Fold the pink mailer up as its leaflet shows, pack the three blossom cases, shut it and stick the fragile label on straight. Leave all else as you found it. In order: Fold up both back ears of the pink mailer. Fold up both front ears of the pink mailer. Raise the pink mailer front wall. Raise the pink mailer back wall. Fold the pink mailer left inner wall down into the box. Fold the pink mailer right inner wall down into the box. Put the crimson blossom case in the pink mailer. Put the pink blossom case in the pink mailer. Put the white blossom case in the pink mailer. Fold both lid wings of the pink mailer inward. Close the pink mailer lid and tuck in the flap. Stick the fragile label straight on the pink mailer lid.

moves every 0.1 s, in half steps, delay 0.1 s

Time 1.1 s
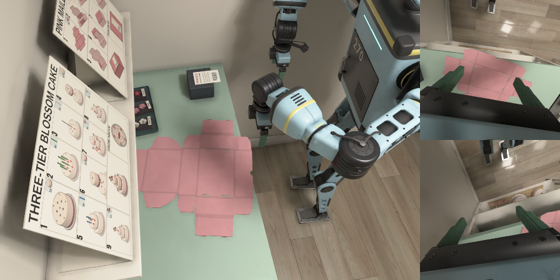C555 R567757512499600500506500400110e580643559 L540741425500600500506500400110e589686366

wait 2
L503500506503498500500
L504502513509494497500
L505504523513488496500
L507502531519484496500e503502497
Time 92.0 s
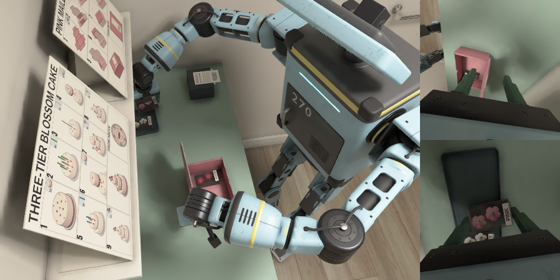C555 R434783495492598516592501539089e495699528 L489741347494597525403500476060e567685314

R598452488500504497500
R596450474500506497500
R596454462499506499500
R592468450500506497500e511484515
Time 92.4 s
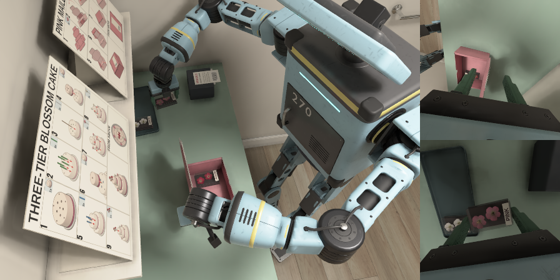C555 R455773490493598516593501536089e503694538 L489741347494597525403500476060e567685314

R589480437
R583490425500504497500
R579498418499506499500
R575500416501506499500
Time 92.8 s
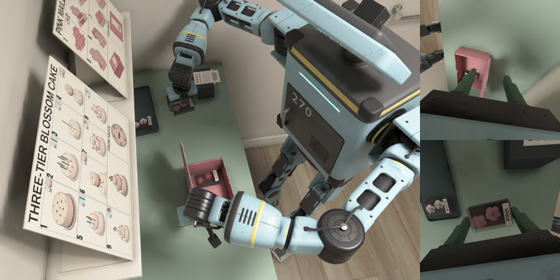C555 R471770477494598516594501533089e502694537 L489741347494597525403500476060e567685314

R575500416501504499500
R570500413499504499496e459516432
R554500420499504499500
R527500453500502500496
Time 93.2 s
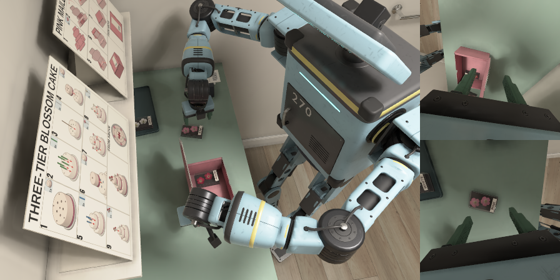C555 R487770456494598516596501530082e491698522 L489740347494597525403500476060e567685314

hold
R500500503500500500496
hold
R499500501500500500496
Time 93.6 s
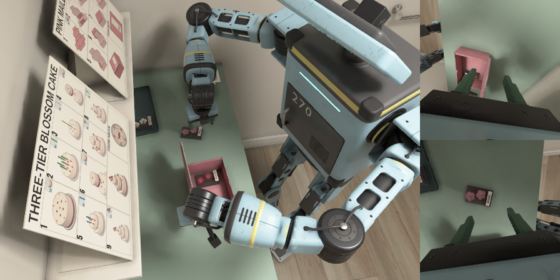C555 R488770455494598517596501529074e491699520 L489741347494597525403500476060e567685314

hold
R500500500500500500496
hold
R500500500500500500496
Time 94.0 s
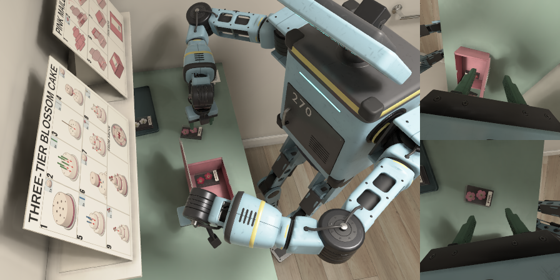C555 R488770455494598517596501529066e491699520 L489741347494597525403500476060e567685314

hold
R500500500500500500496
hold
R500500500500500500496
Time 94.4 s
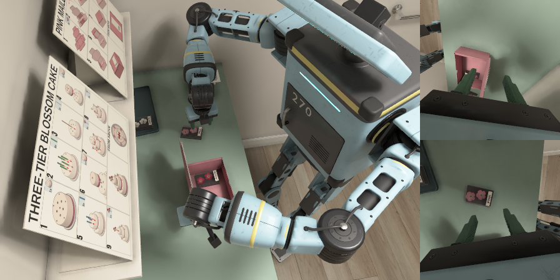C555 R488770455494598517596501529058e491699520 L489741347494597525403500476060e567685314

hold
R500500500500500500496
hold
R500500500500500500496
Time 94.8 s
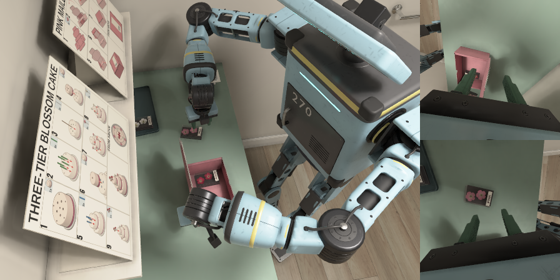C555 R488770455494598517596501529050e491699520 L489741347494597525403500476060e567685314

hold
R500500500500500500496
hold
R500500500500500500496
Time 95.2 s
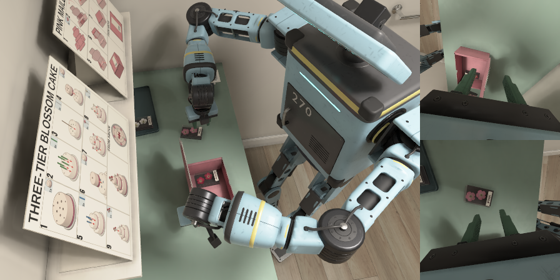C555 R488770455494598517596501529042e491699520 L489741347494597525403500476060e567685314

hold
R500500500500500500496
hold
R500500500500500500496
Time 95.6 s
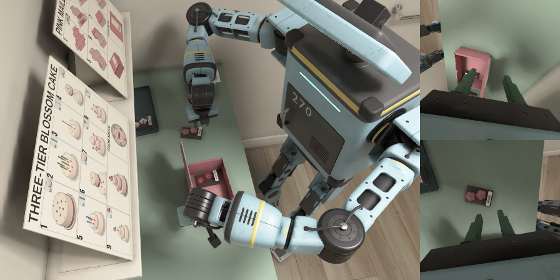C555 R488770455494598517596501529034e491699520 L489741347494597525403500476060e567685314

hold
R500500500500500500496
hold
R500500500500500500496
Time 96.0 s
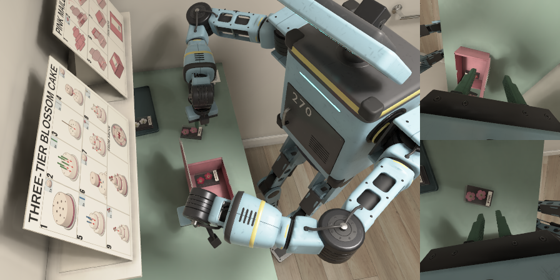C555 R488770455494598517596501529026e491699520 L489741347494597525403500476060e567685314

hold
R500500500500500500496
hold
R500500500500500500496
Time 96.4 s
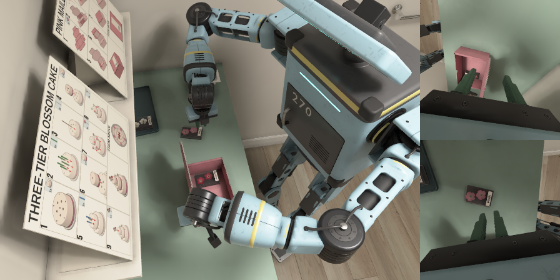C555 R488770455494598517596501529018e491699520 L489741347494597525403500476060e567685314

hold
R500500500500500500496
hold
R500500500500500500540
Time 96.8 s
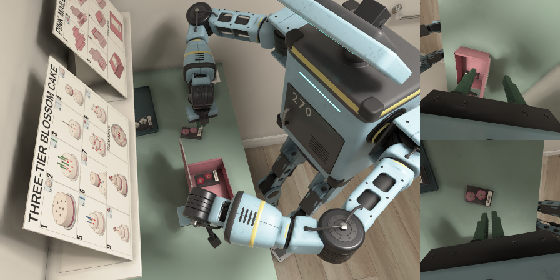C555 R488770455494598517596501529009e491699520 L489741347494597525403500476060e567685314

R491502505497510500540
R483506514492522500540
R475508517487528498540
R474508519487528498540
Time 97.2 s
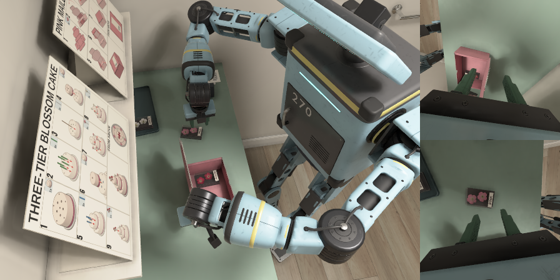C555 R485771457496599513598501519053e492698523 L489741347494597525403500476060e567685314

R474510519487528498540
R474510519489530500535
R472510517489530500500
R472510517490528498500
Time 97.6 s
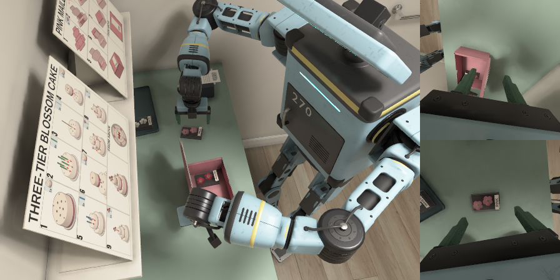C555 R479773461499600505600501497110e496698529 L489741347494597525403500476060e567685314

R481508512493518498500
hold
hold
R501500499500500500500
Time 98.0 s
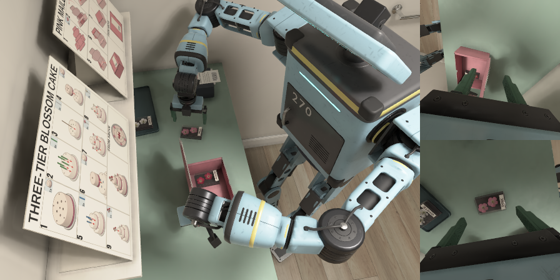C555 R476774463500600500599500486110e498697533 L489741347494597525403500476060e567685314

R500502500
R501524501
R503552503
R503566503
R501562501
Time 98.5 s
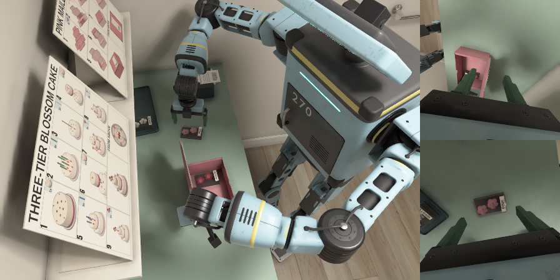C555 R477780463500600500599500486110e498699532 L489741347494597525403500476060e567685314

R501552501
R500538500
R500522500
R500508500
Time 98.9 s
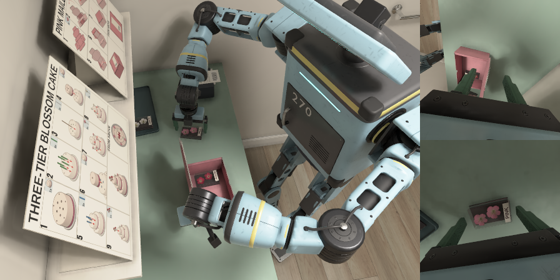C555 R477791463500600500599500486110e497704529 L489741347494597525403500476060e567685314

hold
hold
R500500500500500500496
hold
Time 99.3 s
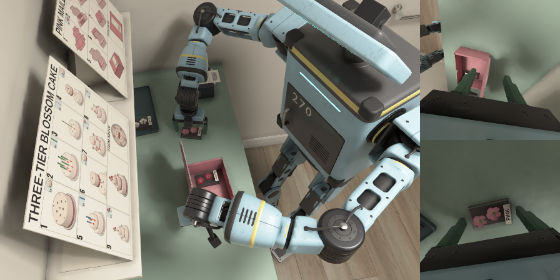C555 R477792463500600500599500486106e497704529 L489741347494597525403500476060e567685314

R500500500500500500496
hold
R500500500500500500496
hold
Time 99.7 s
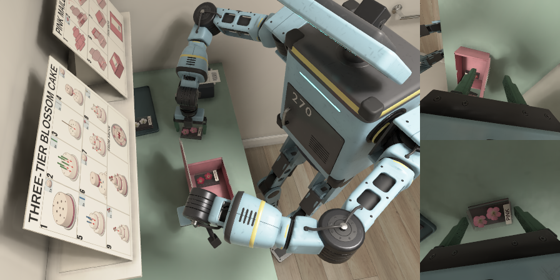C555 R477792463500600500599500486098e497704529 L489741347494597525403500476060e567685314

R500500500500500500496
hold
R500500500500500500496
hold
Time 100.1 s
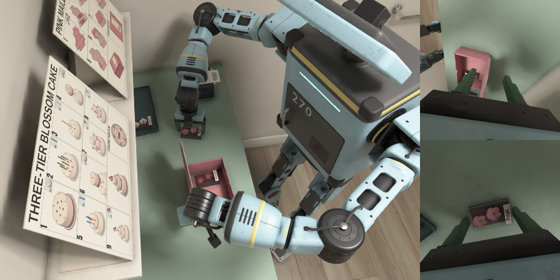C555 R477792463500600500599500486090e497704529 L489741347494597525403500476060e567685314

R500500500500500500496
Re497492500
R501484499500500500496
R504446496
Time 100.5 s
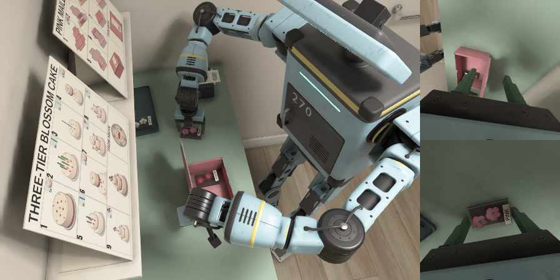C555 R477792463500600500599500486089e497704529 L489741347494597525403500476060e567685314

R513416491500496500500
R535408479500492500500
R552422462500488500500
R562448443500486500500
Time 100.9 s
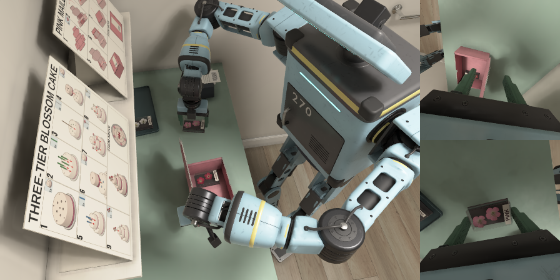C555 R484773458499600500600501492089e497698531 L489741347494597525403500476060e567685314

R556476426500484497500
R540492408500484497500e452514416
R524498396500486500500
R518500393500486500500
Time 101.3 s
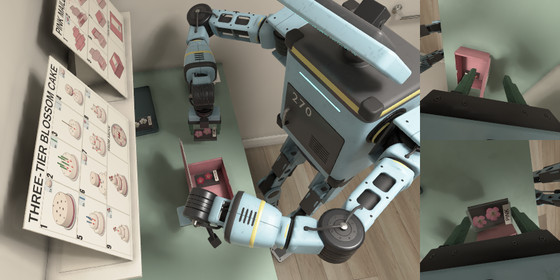C555 R492770442500600500600500502089e491700520 L489741347494597525403500476060e567685314

R520500392500486500500
R521500393499486501500
R518500393499486501500e483510390
R515500393500486500500e491506391
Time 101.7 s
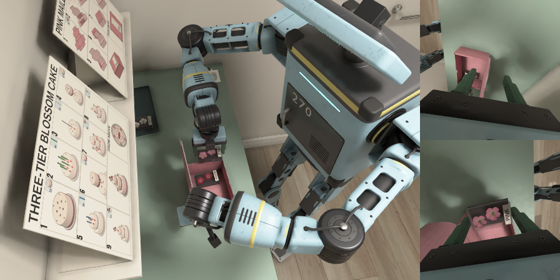C555 R496770419500600500599500512089e483704496 L489741347494597525403500476060e567685314

R511500391500488500500e500506391
R503502391497490500500e507506396
R498504409
R496502452499498501500
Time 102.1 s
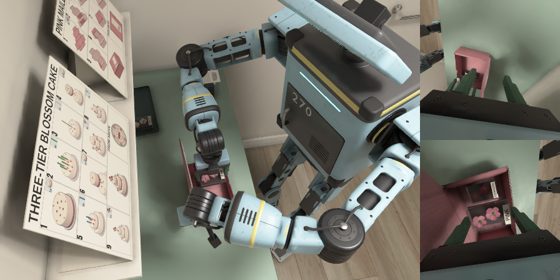C555 R498770396501600500598499521089e483706472 L489741347494597525403500476060e567685314

R498498486
hold
hold
hold
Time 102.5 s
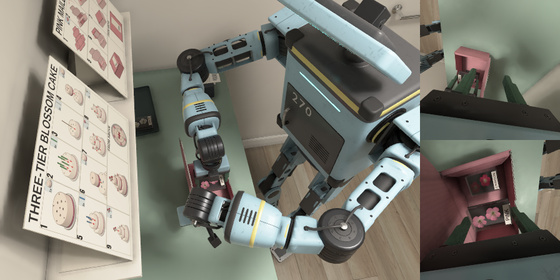C555 R497770392500600500598500521089e484706467 L489741347494597525403500476060e567685314

R497536497
R496570496
R497586497
R499578499
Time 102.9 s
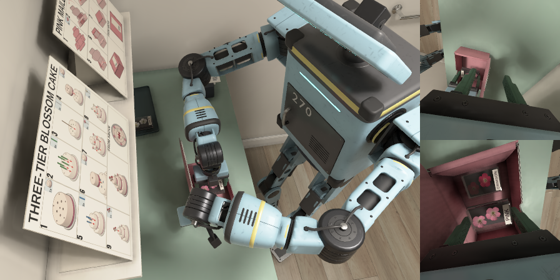C555 R497780391500600500598500521089e485710466 L489741347494597525403500476060e567685314

R498562504500500500500
R500540508
R498518507
hold
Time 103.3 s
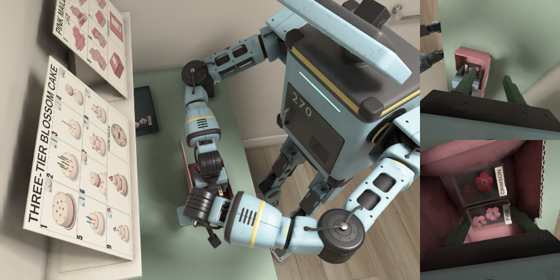C555 R497792392500600500598500521090e487717465 L489741347494597525403500476060e567685314

hold
R500502500
R500502500500500500510
hold
hold
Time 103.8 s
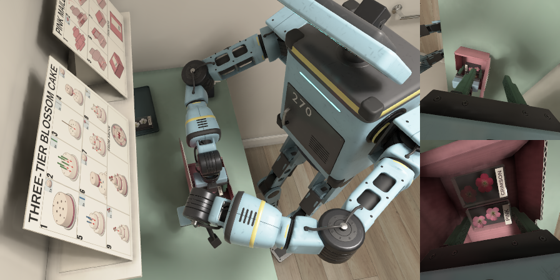C555 R496792392500600500598500521090e487717466 L489741347494597525403500476060e567685314

hold
R500492500
R500460500e490474501
R499424501
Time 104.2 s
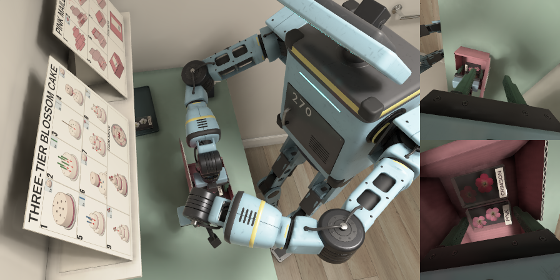C555 R496792392500600500598500521099e487717466 L489741347494597525403500476060e567685314

R500408506
R504414516
R508442550
R510472584
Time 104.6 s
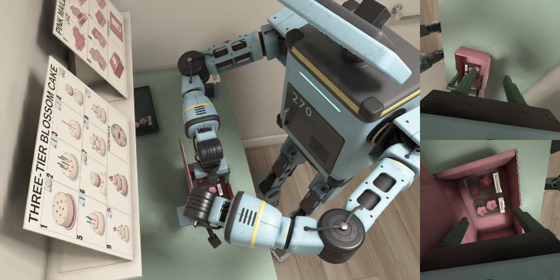C555 R497772395500600499598500521099e483707472 L489741347494597525403500476060e567685314

R501492600
R491498604e499484602
R485500604e506480604
R481500603
